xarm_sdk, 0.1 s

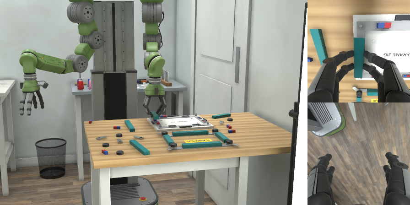R 307 -464 73, 0 1 -100, 92 -38 0, 126, tips 18 -74 147, 18 74 147, -18 74 147, -18 -74 147. L 478 119 59, -1 -1 -100, 4 100 -1, 17, tips 19 17 146, 18 -17 146, -18 -17 145, -18 17 145. Base. Camera 2313 -312 509, -95 22 -20, 23 97 0
right.set_servo_cartesian([306.6, -463.8, 73.4, -179.7, -0.2, 67.4])
right.set_gripper_position(850)
right.move_thumb(18.4, -73.8, 146.7)
right.move_index(18.4, 73.7, 146.7)
right.move_middle(-18.4, 73.7, 146.7)
right.move_ring(-18.4, -73.7, 146.7)
left.set_servo_cartesian([478.3, 119.3, 59.2, -179.6, -0.4, 177.8])
left.set_gripper_position(117)
left.move_thumb(18.5, 16.6, 145.6)
left.move_index(18.4, -16.8, 145.7)
left.move_middle(-18.4, -16.9, 145.4)
left.move_ring(-18.4, 16.5, 145.5)
base.move(0.0, 0.0, 0.0)

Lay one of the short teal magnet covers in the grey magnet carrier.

right.set_servo_cartesian([306.5, -463.9, 73.4, -179.7, -0.2, 67.4])
right.move_middle(-18.4, 73.6, 146.7)
left.set_servo_cartesian([480.8, 124.2, 51.8, -180.0, 0.0, 179.9])
left.set_gripper_position(15)
left.move_thumb(18.5, -1.7, 137.6)
left.move_index(18.4, 10.2, 132.2)
left.move_middle(-18.4, 9.2, 132.3)
left.move_ring(-18.4, -9.6, 132.8)
